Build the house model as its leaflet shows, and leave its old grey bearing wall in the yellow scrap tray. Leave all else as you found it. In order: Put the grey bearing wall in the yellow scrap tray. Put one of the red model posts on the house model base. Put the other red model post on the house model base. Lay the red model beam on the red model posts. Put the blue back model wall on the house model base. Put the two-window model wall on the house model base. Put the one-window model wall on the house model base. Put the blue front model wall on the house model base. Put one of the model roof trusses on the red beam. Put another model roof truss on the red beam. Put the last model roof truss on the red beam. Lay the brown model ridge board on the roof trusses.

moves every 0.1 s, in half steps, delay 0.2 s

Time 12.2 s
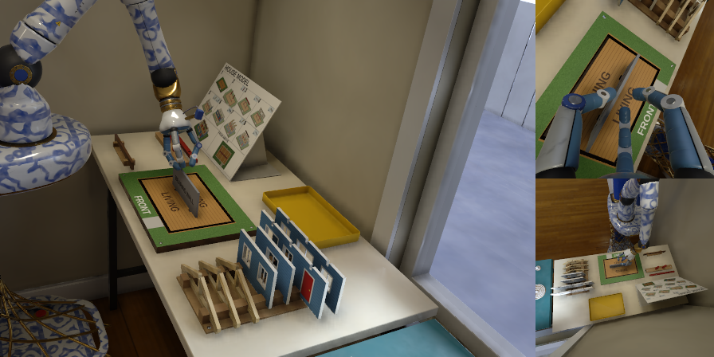C528 R465664574533581451413506451027t500478646i518511646m482511646e412542584

hold
hold
R499512498502500499500
R499526498502502499500
R502536499
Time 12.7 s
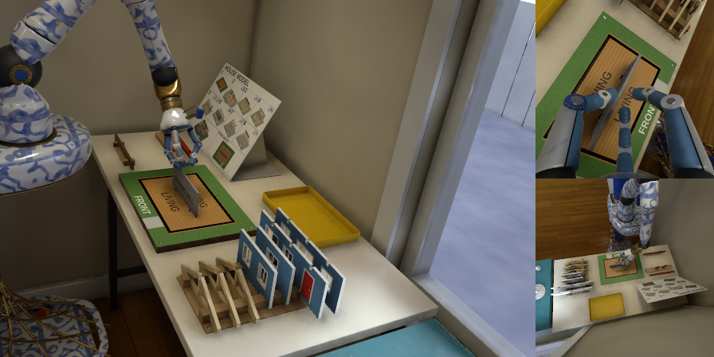C528 R465663574533581451413506451026t500479647i518511646m482511646e412541584

R502540499
R501538497
R499532498t500503500i498499500m502499500
R500526500t500505500i496497500m504497500
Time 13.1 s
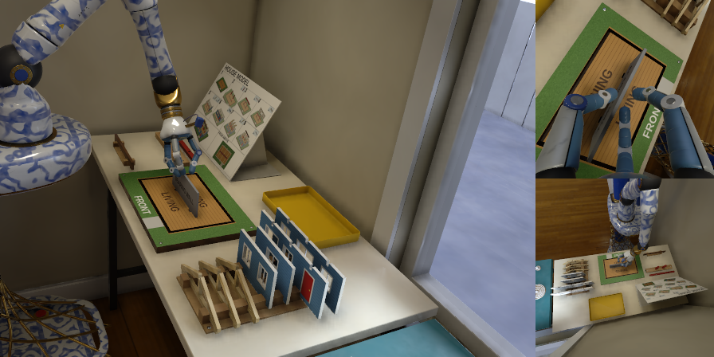C528 R465671574532581451412506452026t500479647i518511646m482511646e416546587

R500522500t500505500
R502512499t500505500i496497500m504497500
Rt500505500i496498500m504498500
Rt500505500i496498500m504498500
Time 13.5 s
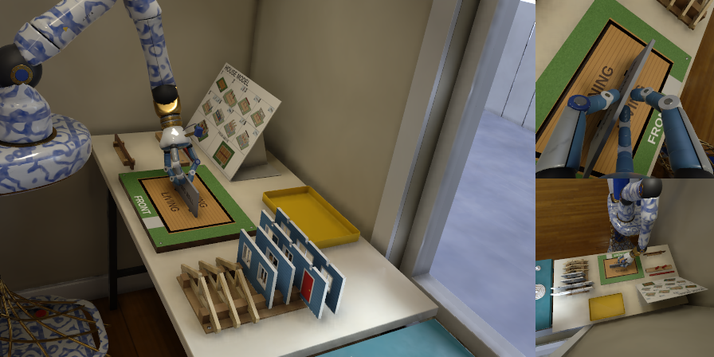C528 R466677574532581451413506452018t500484647i515509647m485509647e419551590

Rt500501500i495498500m505498500
Rt500499500i495497500m501500500
Ri495496499
Ri495496499
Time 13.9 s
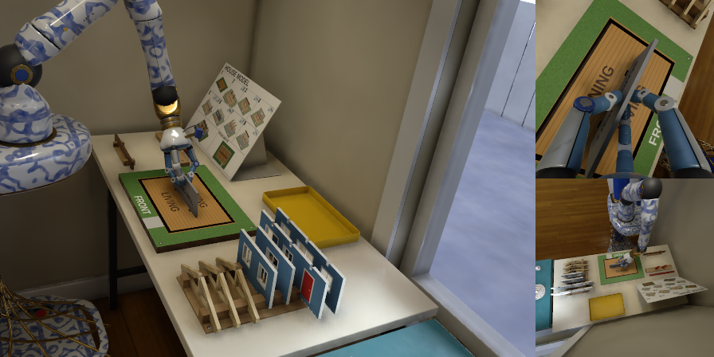C528 R466677574533581452413506452010t500487647i511507647m489507647e419551590

Rt500502499m501499499
R500498500t500510495i490493493m511493494
R500486500t500518491i481488486m520488487
R500470500t500523487i476485479m524486482
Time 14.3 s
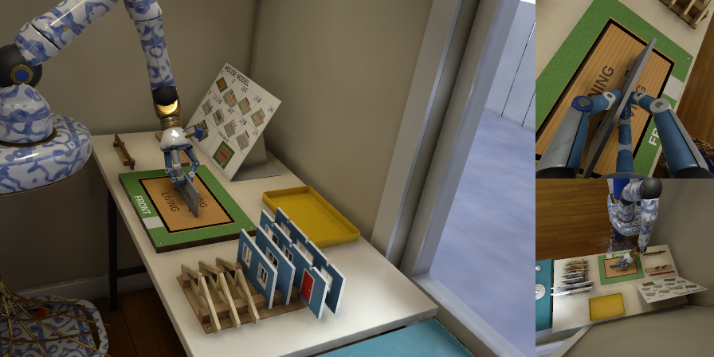C528 R466677574533581452413506452008t500485647i507505647m489507647e419551590

R502454499502500499500i477485481
R510442499501500497500
R535446496503500490500
R563458492507500485500
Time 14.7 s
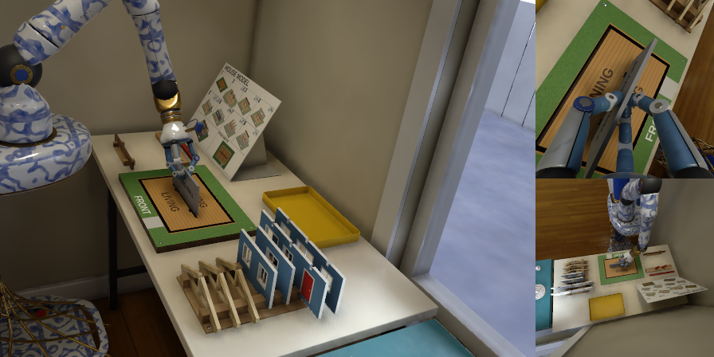C528 R466672574533581452413507452001t500489646i504505646m494505645e416547587

R588476490510500481500
R602490487511500477500
R606498488511500477500
R606498488511500477500
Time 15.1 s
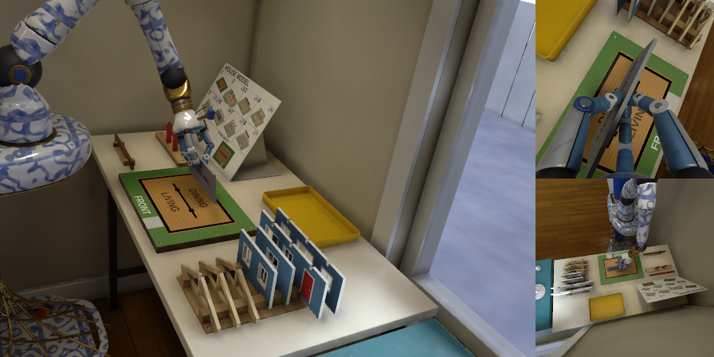C528 R479662572541580456414518453001t500489646i505505646m494505645e415543583

R608500487512500474500
R609502489512500474500
R607502492510498475500
R607502490510498475500
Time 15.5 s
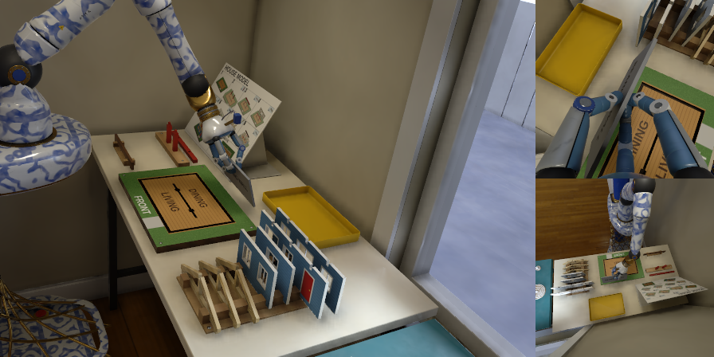C528 R502662570553576462418536456001t500489646i505505646m494505645e422549582

R607504492512498474500
R608508494512500474500
R606520501512500474500
R602532506511498477500
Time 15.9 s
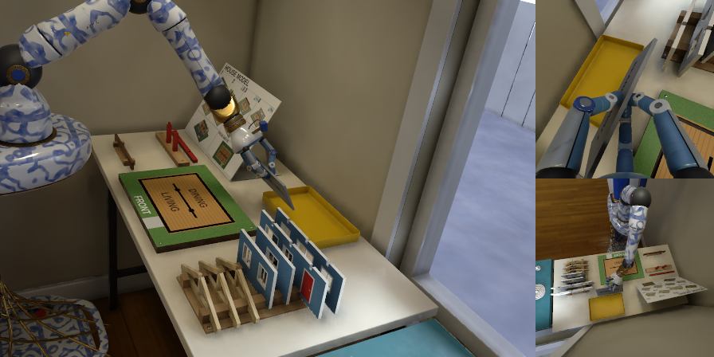C528 R526662568566568468426553459001t500489646i505505646m494505645e430560583

R594540513510498480500
R581542518507498485500
R560534519505498490500
R541522513
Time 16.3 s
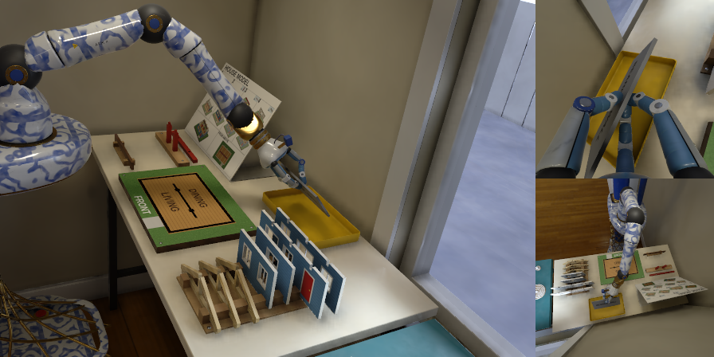C528 R548668569576560473435567464001t500489646i505505646m494505645e440577581

R522510507
hold
hold
hold
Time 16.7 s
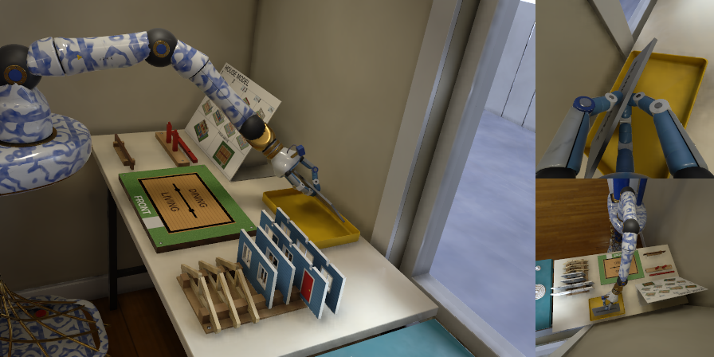C528 R557673572578557475437570465001t500489646i505505646m494505645e444589579

hold
R503514501
R507528502
R510532503
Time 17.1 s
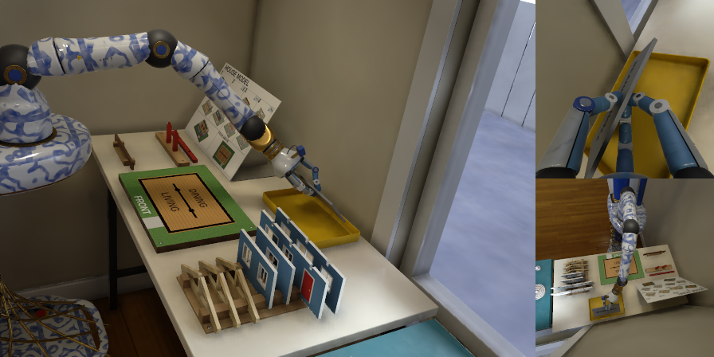C528 R558673572578557475438570465001t500489646i505505646m494505645e444589579

R507530502t500516491i482488486m517489488
R505526502t500505497i494496496m506496496
R505518502t500499500i501500500m499500500
R504510501t500499500i501501500m499501500
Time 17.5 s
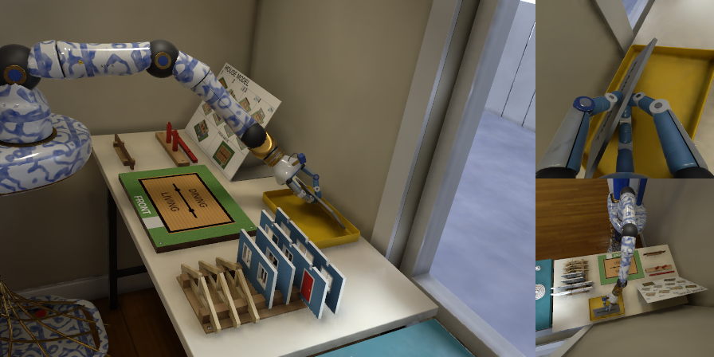C528 R559680572578557475438570465001t500489646i505505646m494505645e445596578

Rt500499500i501501500m499501500
R499500498498502501500t500499499i501501499m498501499
Rt500498499i502501499
R500500500500500500500m499500500
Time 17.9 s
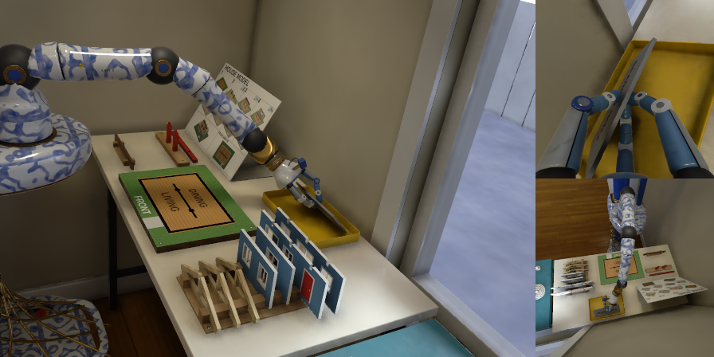C528 R560682572578557475438570465006t500486647i507506646m492507645e446599578

Rt500499500
Rt500501500
hold
R497500499t500497501i507503501m495502501
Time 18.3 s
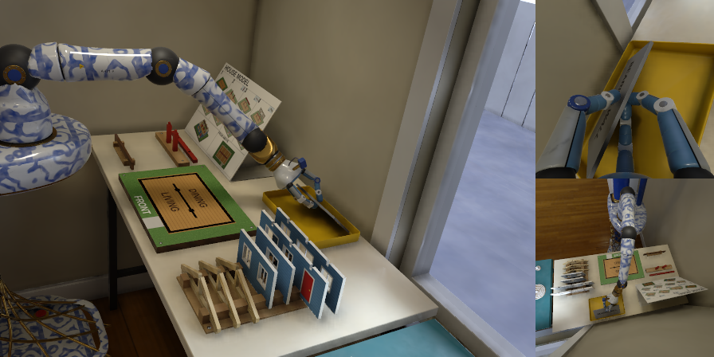C528 R560683572578557474437570465009t500484646i508507645m491507645e446600578

R492506496t500495501i508503501m493503501
R487514494i508502501m493503501
R487520492
R487522492t500499500
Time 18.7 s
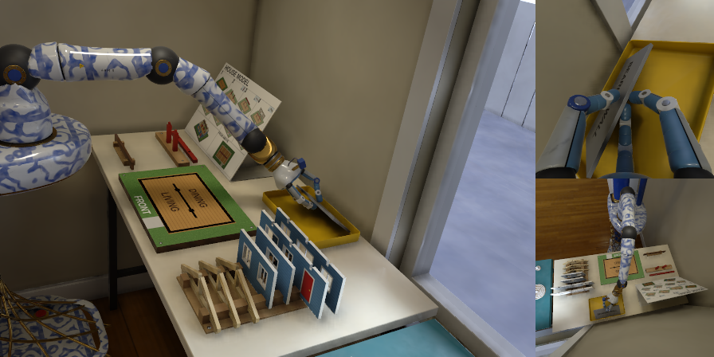C528 R559683572578557474438570465017t500482647i513510646m487508646e446599578

R487522494
R485520495
R477512489
R469506484m499500501
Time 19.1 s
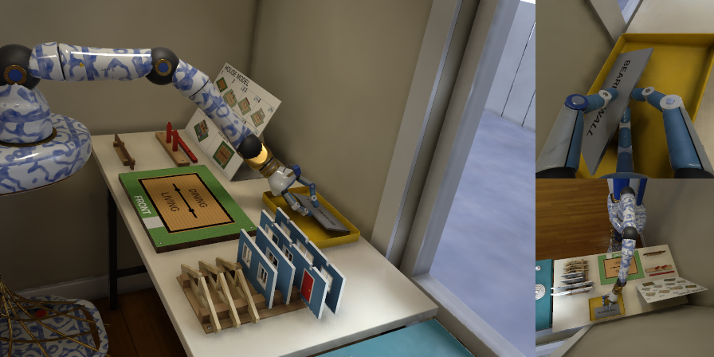C528 R556688571578557474438570465024t500480647i517510647m483510646e445601580

R469502484m498503501
R471494485t500496500i503502500m495505501e494472508
R482478491t500492500i507504500m490509501e493468509
R493458498m490508501e493460505
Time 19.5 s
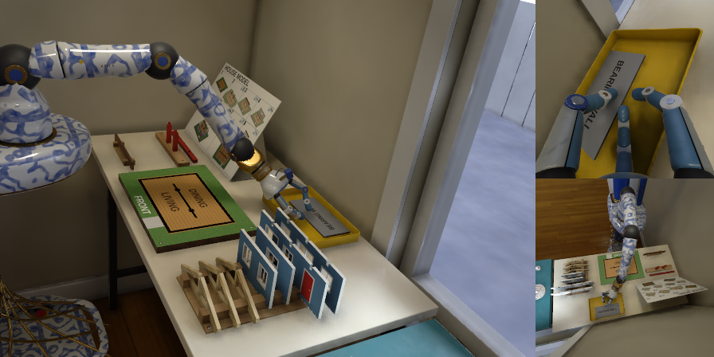C528 R551689568578557475438570465023t500480647i517510647m484507646e444597581

R492438503m495503500
R482430509496498499500m499500500
R457448522489488500500m502498500
R435468533485480499500
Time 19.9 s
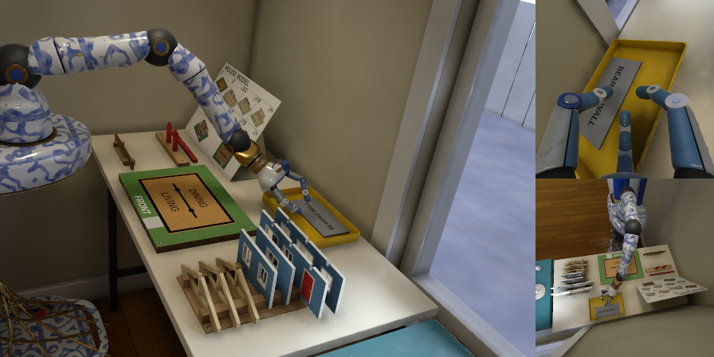C528 R548681567578557475438570465041t500472647i524514647m474516647e443587582

R424480538482474498500
R421486541480470498500
R424490544480470498500
R425492546478470499500
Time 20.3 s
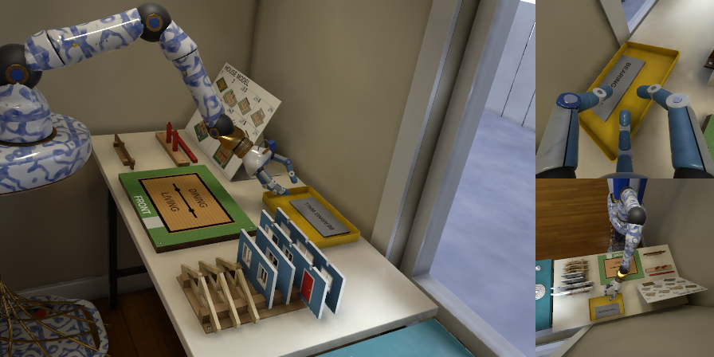C528 R536672574582553480445567450040t500472647i524514647m476514647e438573583

R428490547478470497500
R430488548480470497500e470476530
R431490550480470498500
R431490552478470499500
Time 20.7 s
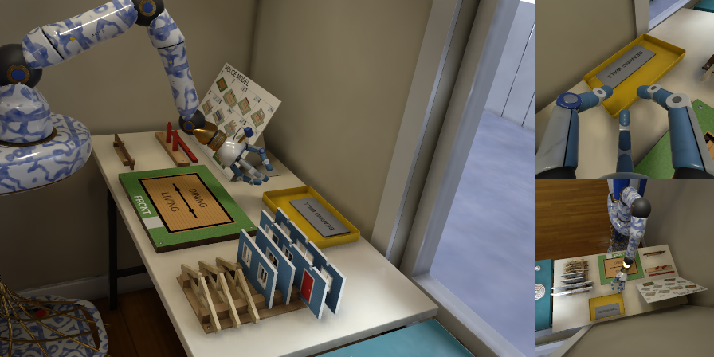C528 R519670584587549491460558429040t500472647i524514647m476514647e432565586

R435490555478470497500
R435490557480470497500
R440490559480470497500
R440490559480470498500
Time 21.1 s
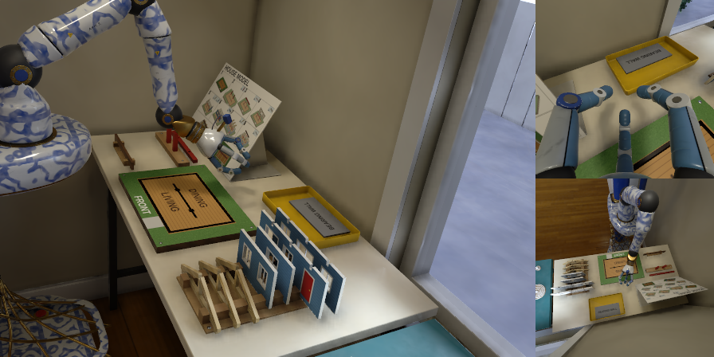C528 R504668595588548503478546414040t500472647i524514647m476514647e425560593

R442490563480470498500e461486535
R444490564480470497500
R445492566478470497500
R449492567478470499500
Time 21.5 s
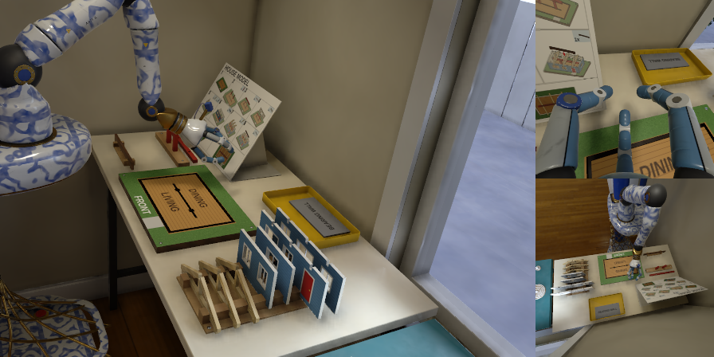C528 R490665609587547516500532405040t500472647i524514647m476514647e418557599

R452490568480470498500
R453490570480470498500
R453490572480470498500e457486522
R456492573482472498500e457488522
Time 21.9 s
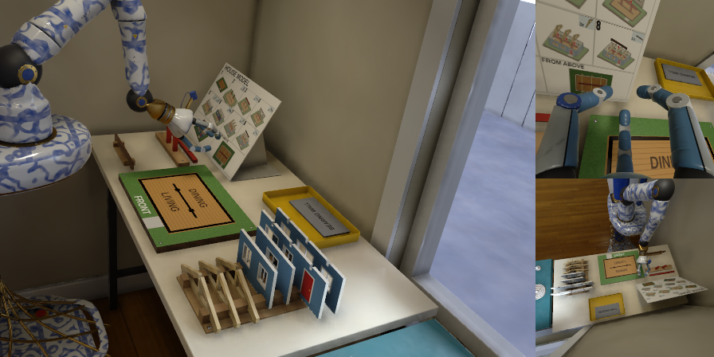C528 R478664624583549528522516404040t500472647i524514647m476514647e409554605

R457498570485476499500e461494520
R464506561487482500500
R477518538494490500500
R491524516
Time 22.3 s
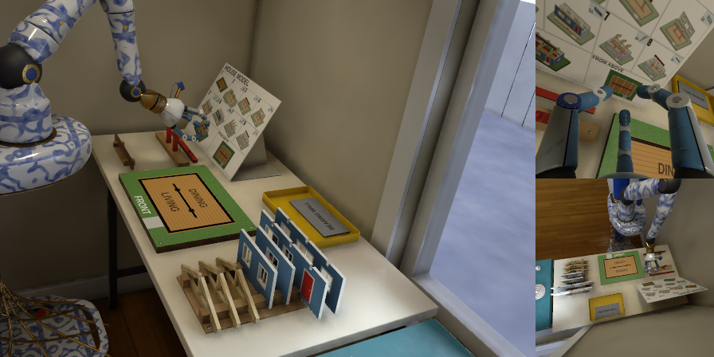C528 R468662640577552537542503409040t500472647i524514647m476514647e400552610

R498516505
hold
hold
hold
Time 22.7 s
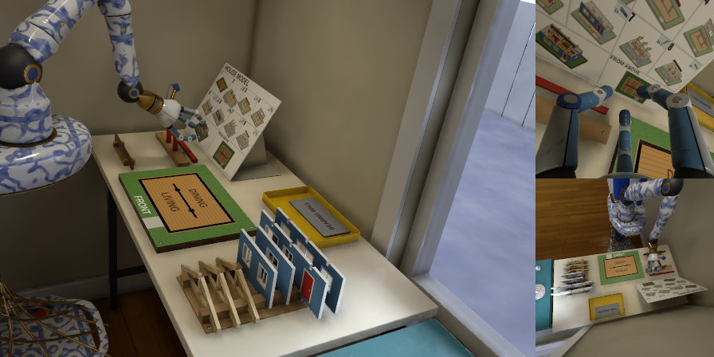C528 R465666645575553539546500411040t500472647i524514647m476514647e399555613

B500501500
B496506499
B490513498
B484520497
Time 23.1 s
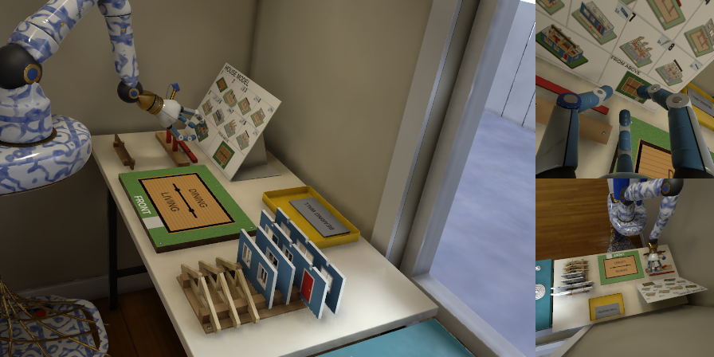C528 R465666646575553539546500411040t500472647i524514647m476514647e399555613

B481525496
B480526496
B481524497
B485519498
